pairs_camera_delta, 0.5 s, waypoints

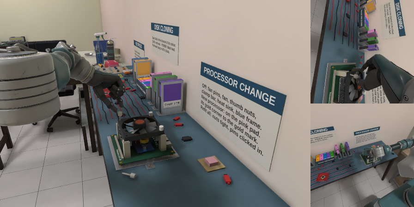R -126 8 750, 52 85 13, 38 -36 85, 12, tips 15 28 124, 16 66 126, 7 43 74, -10 40 66, -22 39 60. Base. Camera 429, -1 -92 -38

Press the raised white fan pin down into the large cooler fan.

position x=+11 y=-3 z=+9 rotation rx=+8.8 ry=-12.0 rz=+28.5 grip=+1 thumb thumb_x=+0 thumb_y=+0 thumb_z=+0 index index_x=+0 index_y=+0 index_z=+0 middle middle_x=+0 middle_y=+0 middle_z=+0 ring ring_x=+0 ring_y=+0 ring_z=+0 little little_x=+1 little_y=+0 little_z=+0 | base forward=+0 left=+0 turn_left=+0.0
